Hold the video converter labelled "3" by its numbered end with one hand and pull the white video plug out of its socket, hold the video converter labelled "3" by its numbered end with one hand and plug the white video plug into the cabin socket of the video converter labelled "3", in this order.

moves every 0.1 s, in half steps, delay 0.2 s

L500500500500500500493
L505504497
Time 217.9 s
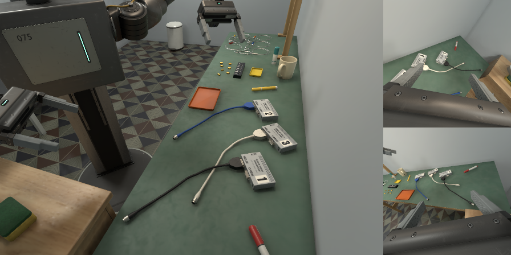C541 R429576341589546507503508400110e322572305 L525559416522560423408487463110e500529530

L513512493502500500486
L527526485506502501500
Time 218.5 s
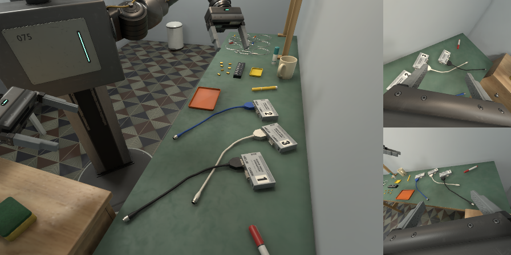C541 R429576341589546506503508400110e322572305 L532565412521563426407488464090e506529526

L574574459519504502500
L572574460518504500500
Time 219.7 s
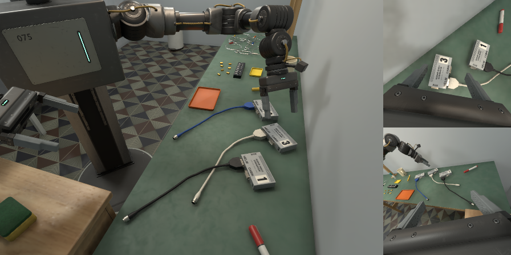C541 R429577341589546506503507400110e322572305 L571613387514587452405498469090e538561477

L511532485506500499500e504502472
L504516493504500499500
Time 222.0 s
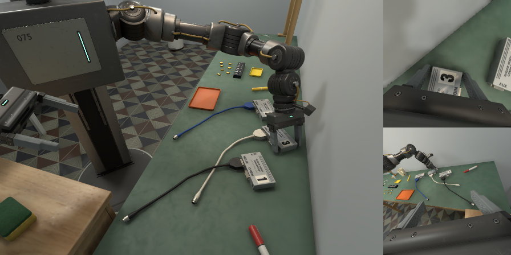C541 R429577341589546507503508400110e322572305 L577637376513590459405500469075e539573458

L500500500500500500460
L500500500500500500460
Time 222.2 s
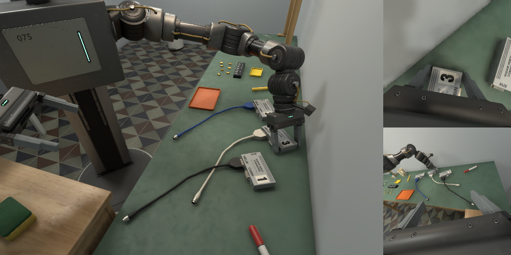C541 R429577341589546507503508400110e322572305 L577637376513590459405500469075e539573458

L500500500500500500490
L500500500500500500490
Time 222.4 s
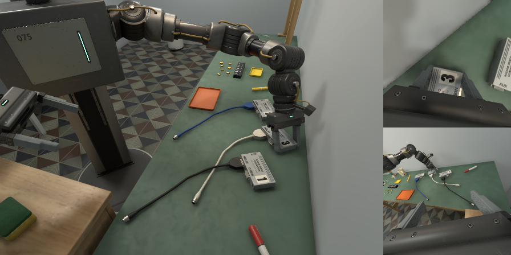C541 R429576341589546507503508400110e322572305 L577637376513590458405500469065e539573458

L500500500500500500490
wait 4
R507500504499498502493 L498488500
R519502510497494503486 L494474501
R537506518496486507500 L483450504
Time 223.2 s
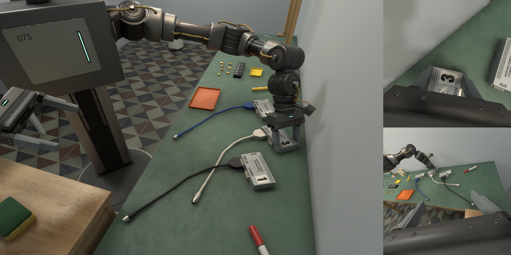C541 R429577341589546507503508400110e322572305 L577637376513590458405500469064e539573458

R553510524494482510487 L465432509500500500500
R567512531491476513500 L440424508e504466532
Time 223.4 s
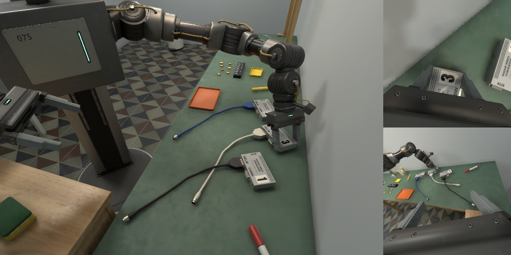C541 R431577342588547508505507400102e325571305 L577635376514590458405500469064e539572458

R575516537489474515493 L420430509e505456530
R577518539489472515500 L404442505499494504500e504454526
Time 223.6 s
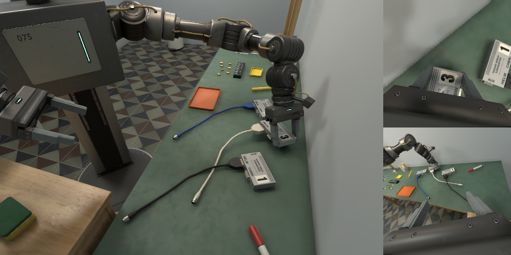C541 R436578344586550512511505401089e332570305 L574629377514590458405500469064e539570460

R577520539491472515493 L395452501498488507500e503462520
R577524537489472515500 L387462493496482509500e503468505
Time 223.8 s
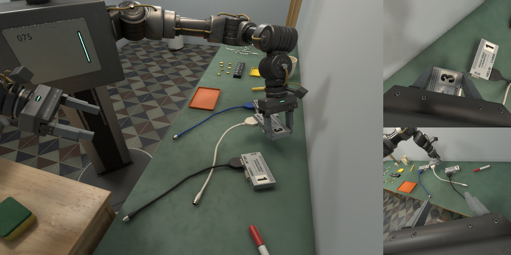C541 R444579347582555518520502402082e342569305 L566622378515590458405501469064e540565464

R575526537489474515493 L388472486494478510500e504468484
R573528538489474515500 L388480478495476512500e506468466
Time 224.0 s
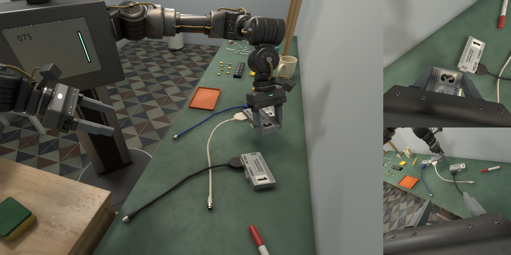C541 R452581351576560525530500405075e352567307 L556617378515589457406499465064e540561466

R571532538489474515497 L388484472493476512500e503470446
R569538537489474513500 L388486464493476512500e503466427
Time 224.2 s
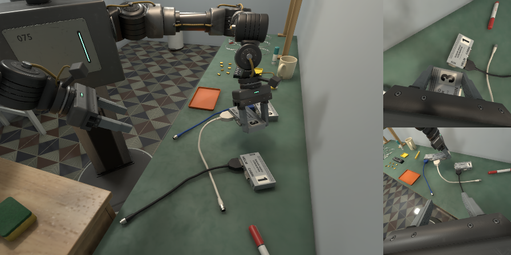C541 R459584355570565529540499408068e362564309 L545614377516589457409496458064e540558465

R562542536491474513500 L393492460494476510500
R549542531493478512500e565474540 L410496462496480509500e493460411
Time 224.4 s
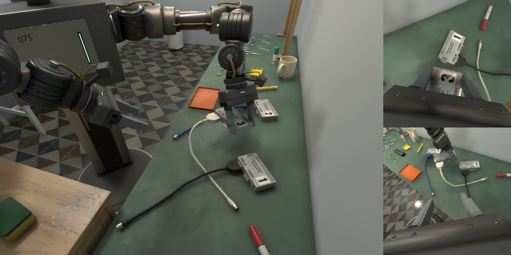C541 R467587359564570533548498412065e371561313 L534613374517588456414491450064e541555461

R537536524492482510500e548464529 L430498468496484507500e494452425
R523528517493488506500e530472521 L453496477497490505500e491458447
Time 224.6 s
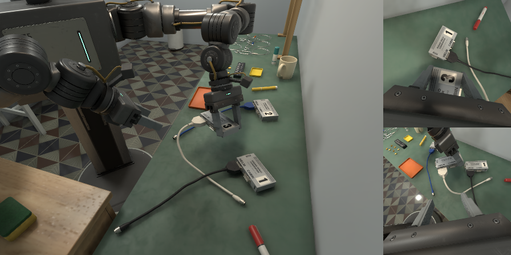C541 R474592363557574537556497417065e380559318 L523612370518588455419487443064e541553452

R513518511497492503500e520488514 L468496485499494504500e493478463
L484498492e496488483
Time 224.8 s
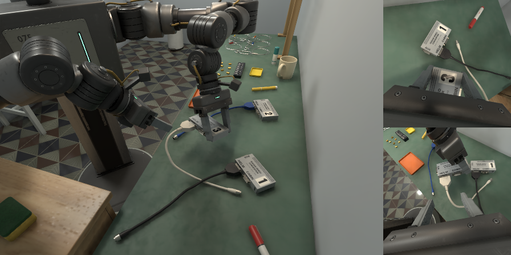C541 R478596365551577539562498421065e385556321 L516612366519587455422485439064e540548444

R502502501
L498500500499500502500
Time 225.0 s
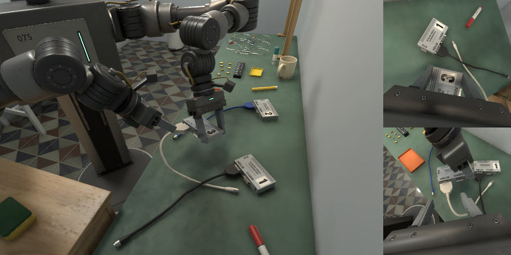C541 R479598367549578539565498424065e388554323 L512612365519587455424484437064e539545439

hold
hold
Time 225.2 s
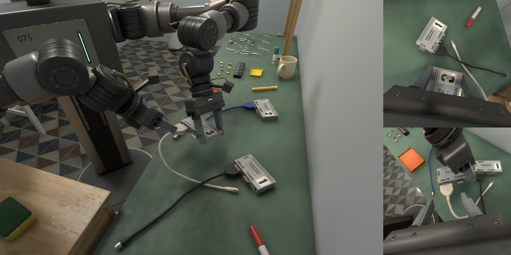C541 R480598367549578539565498424065e388554323 L512612364519587455424484437064e539545439

L498496500500500502500
R498500499
